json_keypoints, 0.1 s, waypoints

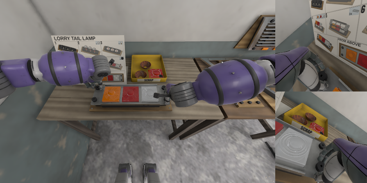R 389 -156 58, -1 0 -100, 97 -22 -1, 33, tips 15 23 124, 24 70 126, 6 71 125, -10 40 66. L 469 239 58, 1 -1 -100, -32 -95 1, 33, tips 15 -23 125, 24 -70 125, 6 -71 125, -10 -40 66. Base. Head 0 54. Camera 110 0 515, 58 0 -81, 0 -100 0
{"right": {"points": [390.1, -155.7, 178.1, 363.3, -150.1, 58.4, 414.5, -161.9, 57.9], "thumb": [15.0, 22.8, 124.1], "index": [23.6, 70.2, 125.5], "middle": [5.8, 70.6, 124.8], "ring": [-10.0, 40.2, 65.7]}, "left": {"points": [467.8, 240.5, 178.5, 460.6, 214.4, 58.6, 477.4, 264.4, 58.3], "thumb": [14.9, -22.8, 124.6], "index": [24.0, -70.4, 125.3], "middle": [6.3, -70.8, 125.4], "ring": [-9.8, -40.0, 66.1]}, "base": [0.0, 0.0, 0.000], "head": [-0.001, 0.948]}

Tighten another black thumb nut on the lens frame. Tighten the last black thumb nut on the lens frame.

{"right": {"points": [390.0, -158.0, 178.0, 369.3, -175.4, 58.1, 409.5, -141.1, 57.9], "thumb": [15.2, 22.5, 124.2], "ring": [-9.5, 40.0, 65.5]}, "left": {"points": [467.2, 239.3, 177.7, 481.2, 216.0, 57.8, 452.5, 260.6, 57.6], "thumb": [14.0, -22.5, 124.7], "index": [24.9, -70.6, 125.3], "middle": [6.5, -71.0, 125.4], "ring": [-9.8, -39.9, 66.1]}, "base": [-0.3, -0.6, 0.000], "head": [-0.001, 0.946]}
